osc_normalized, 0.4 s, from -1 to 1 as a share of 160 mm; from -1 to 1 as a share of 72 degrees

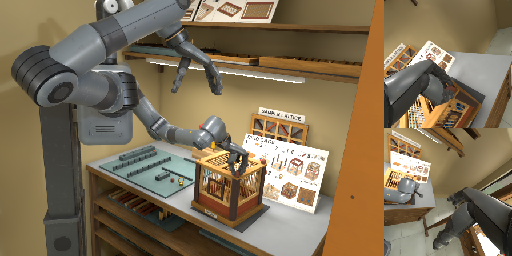R 298 -241 1441, 0 0 -100, 100 0 0, 96, tips 17 -13 122, 29 106 123, 6 107 125, -18 107 121. L 537 -36 1079, 5 2 -100, -98 -20 -6, 10, tips 16 -32 123, 25 -59 125, 6 -58 125, -14 -43 56. Camera 94 -1092 1588, 22 93 -29, 98 -21 6

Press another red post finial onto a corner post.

[0.000, 0.000, 0.000, 0.000, 0.000, 0.000, -1.00, 0.000, 0.000, 0.000, 0.000, 0.000, 0.000, 0.000, 0.000, 0.000, 0.000, 0.000, 0.000, 0.001, -0.002, 0.084, 0.000, 0.000, 0.000, 1.00, 0.000, 0.000, 0.000, 0.000, 0.000, 0.000, 0.000, 0.000, 0.000, 0.000, 0.000, 0.000]
